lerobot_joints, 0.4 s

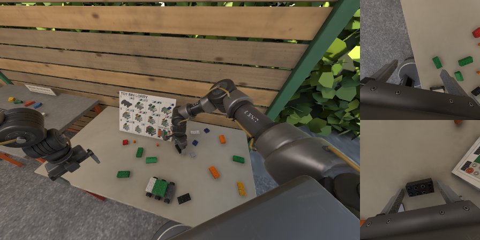R joints 87 13 -129 79 -50 4 -122, 552 -173 21, 0 0 -100, 98 17 0, 85. L joints 110 38 -128 115 -61 4 -166, 473 295 190, 0 0 -100, 52 -85 0, 110. Torso joints 790. Base. Camera 128 -27 710, 68 -24 -70, -33 -94 0
{"right_j1.pos": 86.6, "right_j2.pos": 12.9, "right_j3.pos": -129.3, "right_j4.pos": 78.6, "right_j5.pos": -50.0, "right_j6.pos": 4.2, "right_j7.pos": -121.7, "right_grip.pos": 78, "left_j1.pos": 110.5, "left_j2.pos": 38.1, "left_j3.pos": -128.1, "left_j4.pos": 115.2, "left_j5.pos": -60.9, "left_j6.pos": 4.3, "left_j7.pos": -165.6, "left_grip.pos": 100, "t1.pos": 790.1, "forward.pos": 0.0, "left.pos": 0.0, "turn_left.pos": 0.0}

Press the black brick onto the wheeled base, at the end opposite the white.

{"right_j1.pos": 86.1, "right_j2.pos": 12.7, "right_j3.pos": -129.4, "right_j4.pos": 78.1, "right_j5.pos": -49.7, "right_j6.pos": 4.0, "right_j7.pos": -121.8, "right_grip.pos": 47, "left_j1.pos": 110.4, "left_j2.pos": 38.1, "left_j3.pos": -128.1, "left_j4.pos": 115.1, "left_j5.pos": -60.9, "left_j6.pos": 4.3, "left_j7.pos": -165.6, "left_grip.pos": 100, "t1.pos": 790.1, "forward.pos": 0.1, "left.pos": 0.0, "turn_left.pos": 0.0}
